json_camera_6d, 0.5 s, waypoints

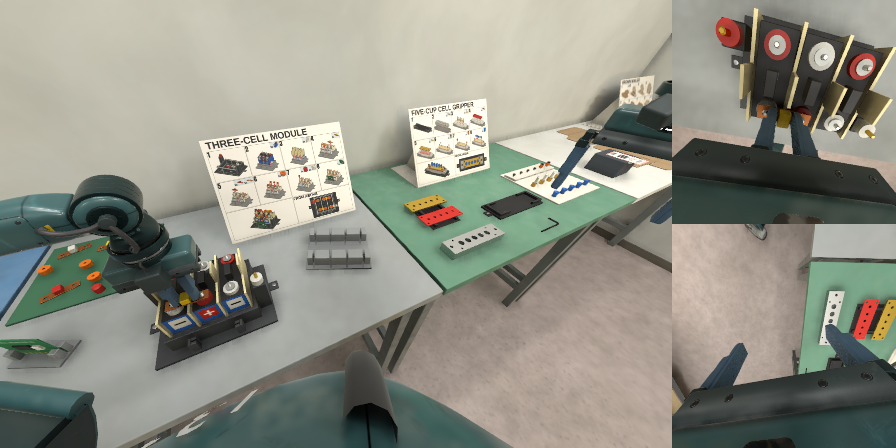R 427 -44 355, 1 76 65, -63 -51 59, 110. L -284 134 418, 0 75 66, 92 -26 30, 21. Base. Camera 497, 0 -75 -66
{"right": {"position": [0.427, -0.044, 0.355], "rotation": [-0.780, 0.411, -0.471, -0.625, -0.507, 0.594], "gripper": 0.110}, "left": {"position": [-0.284, 0.134, 0.418], "rotation": [-0.403, -0.601, 0.691, 0.915, -0.263, 0.305], "gripper": 0.021}, "base": [0.000, 0.000, 0.000]}

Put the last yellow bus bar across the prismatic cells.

{"right": {"position": [0.427, -0.045, 0.355], "rotation": [-0.780, 0.411, -0.471, -0.625, -0.507, 0.594], "gripper": 0.110}, "left": {"position": [-0.284, 0.112, 0.399], "rotation": [-0.403, -0.600, 0.691, 0.915, -0.264, 0.304], "gripper": 0.021}, "base": [0.000, 0.000, 0.000]}
